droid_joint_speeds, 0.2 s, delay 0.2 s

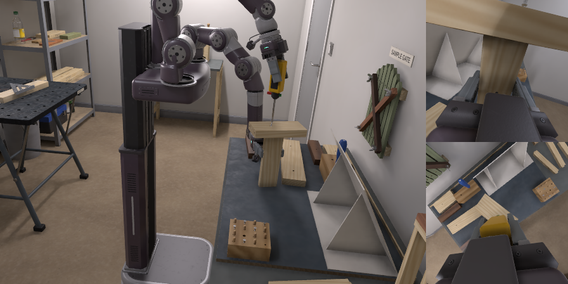R joints -1 -16 36 109 -20 33 43, 414 -221 1285, 35 -17 -92, -45 -89 -1, 46. L joints -31 87 27 59 -44 -88 4, 420 -209 994, 26 -96 4, -97 -26 0, 70. Torso joints 917. Base. Camera 281 -1456 1572, -6 91 -41, 99 9 6

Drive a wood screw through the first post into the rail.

[0.00, 0.00, 0.01, 0.00, -0.01, -0.01, 0.00, 0.61, 0.00, 0.00, 0.00, 0.00, 0.00, 0.00, 0.00, 0.37, 0.000, 0.000, 0.000, 0.00]
